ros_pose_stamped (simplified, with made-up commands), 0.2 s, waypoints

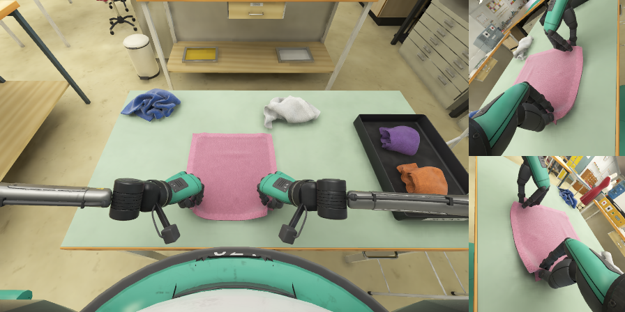R 286 -94 830, 0 0 -100, 70 71 1, 1, tips 16 34 125, 22 49 125, 9 51 126, -13 48 122, -28 49 109. L 286 112 829, 0 -1 -100, -70 71 -1, 0, tips 14 -37 124, 21 -52 126, 3 -50 125, -13 -47 122, -28 -49 109. Base. Head 0 54. Camera 93 0 1370, 54 0 -84, 0 -100 0
right_pose: {position: {x: 0.2860, y: -0.0940, z: 0.8302}, orientation: {x: 0.379, y: 0.926, z: 0.002, w: 0.001}}
right_gripper: {position: 0.0009}
right_thumb: {thumb_x: 0.0159, thumb_y: 0.0341, thumb_z: 0.1248}
right_index: {index_x: 0.0217, index_y: 0.0488, index_z: 0.1252}
right_middle: {middle_x: 0.0086, middle_y: 0.0512, middle_z: 0.1260}
right_ring: {ring_x: -0.0126, ring_y: 0.0477, ring_z: 0.1220}
right_little: {little_x: -0.0279, little_y: 0.0491, little_z: 0.1093}
left_pose: {position: {x: 0.2857, y: 0.1124, z: 0.8294}, orientation: {x: 0.381, y: -0.925, z: 0.004, w: 0.001}}
left_gripper: {position: 0.0000}
left_thumb: {thumb_x: 0.0143, thumb_y: -0.0367, thumb_z: 0.1243}
left_index: {index_x: 0.0213, index_y: -0.0515, index_z: 0.1259}
left_middle: {middle_x: 0.0029, middle_y: -0.0495, middle_z: 0.1246}
left_ring: {ring_x: -0.0127, ring_y: -0.0474, ring_z: 0.1220}
left_little: {little_x: -0.0279, little_y: -0.0490, little_z: 0.1091}
base: {forward: 0.0000, left: 0.0000, turn_left: 0.000}
head: {pan: 0.000, tilt: 0.949}

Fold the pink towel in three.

right_pose: {position: {x: 0.2717, y: -0.0943, z: 0.8309}, orientation: {x: 0.378, y: 0.926, z: 0.002, w: 0.001}}
right_gripper: {position: 0.0000}
right_thumb: {thumb_x: 0.0204, thumb_y: 0.0758, thumb_z: 0.1029}
right_index: {index_x: 0.0177, index_y: 0.0254, index_z: 0.1133}
right_middle: {middle_x: 0.0045, middle_y: 0.0382, middle_z: 0.1189}
right_ring: {ring_x: -0.0123, ring_y: 0.0478, ring_z: 0.1215}
left_pose: {position: {x: 0.2727, y: 0.1125, z: 0.8291}, orientation: {x: 0.381, y: -0.925, z: 0.003, w: 0.003}}
left_thumb: {thumb_x: 0.0202, thumb_y: -0.0770, thumb_z: 0.1017}
left_index: {index_x: 0.0184, index_y: -0.0269, index_z: 0.1132}
left_middle: {middle_x: 0.0048, middle_y: -0.0402, middle_z: 0.1187}
left_ring: {ring_x: -0.0127, ring_y: -0.0481, ring_z: 0.1219}
left_little: {little_x: -0.0278, little_y: -0.0490, little_z: 0.1091}
base: {forward: 0.0001, left: 0.0002, turn_left: 0.000}
head: {pan: 0.000, tilt: 0.945}
